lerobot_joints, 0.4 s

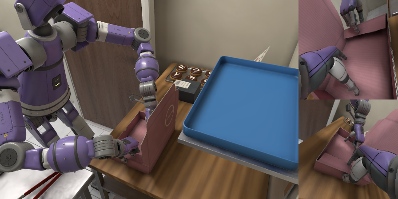R joints 55 36 -44 93 78 -66 -50, 464 -83 48, 2 8 -100, 15 99 8, 20, tips 15 23 124, 15 73 125, 7 43 73, -10 40 65. L joints 88 46 -102 99 52 -29 22, 477 96 12, 1 -1 -100, -66 75 -1, 71, tips 15 12 123, 15 -103 124, 6 -44 74, -10 -40 66. Torso joints 469. Base. Camera 847 -561 818, -39 68 -62, 88 47 -4
{"right_j1.pos": 54.9, "right_j2.pos": 35.7, "right_j3.pos": -44.0, "right_j4.pos": 92.8, "right_j5.pos": 78.1, "right_j6.pos": -66.2, "right_j7.pos": -50.0, "right_grip.pos": 21, "right_thumb_x.pos": 14.6, "right_thumb_y.pos": 22.7, "right_thumb_z.pos": 123.8, "right_index_x.pos": 14.8, "right_index_y.pos": 72.9, "right_index_z.pos": 125.3, "right_middle_x.pos": 6.6, "right_middle_y.pos": 43.1, "right_middle_z.pos": 73.1, "right_ring_x.pos": -9.7, "right_ring_y.pos": 40.4, "right_ring_z.pos": 65.3, "left_j1.pos": 88.0, "left_j2.pos": 45.7, "left_j3.pos": -102.0, "left_j4.pos": 99.4, "left_j5.pos": 52.4, "left_j6.pos": -29.2, "left_j7.pos": 22.4, "left_grip.pos": 74, "left_thumb_x.pos": 15.2, "left_thumb_y.pos": 12.3, "left_thumb_z.pos": 122.9, "left_index_x.pos": 15.4, "left_index_y.pos": -102.8, "left_index_z.pos": 124.3, "left_middle_x.pos": 6.0, "left_middle_y.pos": -43.8, "left_middle_z.pos": 74.4, "left_ring_x.pos": -10.1, "left_ring_y.pos": -39.9, "left_ring_z.pos": 66.0, "t1.pos": 468.6, "forward.pos": 0.0, "left.pos": 0.0, "turn_left.pos": 0.0}

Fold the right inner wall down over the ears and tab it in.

{"right_j1.pos": 55.5, "right_j2.pos": 35.4, "right_j3.pos": -44.5, "right_j4.pos": 92.5, "right_j5.pos": 77.4, "right_j6.pos": -66.8, "right_j7.pos": -49.5, "right_grip.pos": 0, "right_thumb_x.pos": 15.6, "right_thumb_y.pos": 31.5, "right_thumb_z.pos": 122.6, "right_index_x.pos": 15.8, "right_index_y.pos": 65.2, "right_index_z.pos": 124.0, "right_middle_x.pos": 6.6, "right_middle_y.pos": 43.1, "right_middle_z.pos": 67.8, "right_ring_x.pos": -9.7, "right_ring_y.pos": 40.5, "right_ring_z.pos": 60.1, "left_j1.pos": 87.5, "left_j2.pos": 45.4, "left_j3.pos": -102.4, "left_j4.pos": 98.5, "left_j5.pos": 52.6, "left_j6.pos": -28.9, "left_j7.pos": 22.0, "left_grip.pos": 58, "left_thumb_x.pos": 16.1, "left_thumb_y.pos": -0.2, "left_thumb_z.pos": 126.6, "left_index_x.pos": 16.2, "left_index_y.pos": -92.0, "left_index_z.pos": 126.7, "left_middle_x.pos": 5.9, "left_middle_y.pos": -43.9, "left_middle_z.pos": 74.4, "left_ring_x.pos": -10.1, "left_ring_y.pos": -39.9, "left_ring_z.pos": 65.5, "t1.pos": 468.1, "forward.pos": 0.0, "left.pos": -0.1, "turn_left.pos": 0.0}
